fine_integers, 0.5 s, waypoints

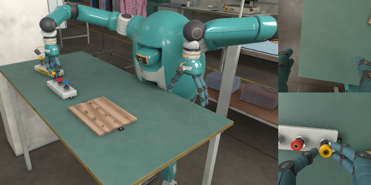R 486 -335 85, 0 0 -100, 1 -100 0, 25, tips 0 -22 145, 12 21 146, -12 21 146. L 352 361 140, 0 0 -100, 0 -100 0, 126, tips 0 75 145, 12 -74 147, -12 -74 147. Camera 1068 763 531, -67 -60 -43, -67 74 2
48629,-33531,8463,-31401,-114,75,2528,0,-2166,14525,1152,2090,14645,-1151,2054,14626,35220,36113,13951,-31414,-5,-5,12610,0,7514,14544,1151,-7402,14656,-1152,-7402,14656

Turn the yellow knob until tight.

48480,-33665,8463,-26623,-16704,4,2528,0,-2198,14523,1151,2012,14640,-1152,2041,14619,35198,36051,13940,-31412,-6,-1,12610,0,7514,14544,1151,-7402,14656,-1152,-7402,14656
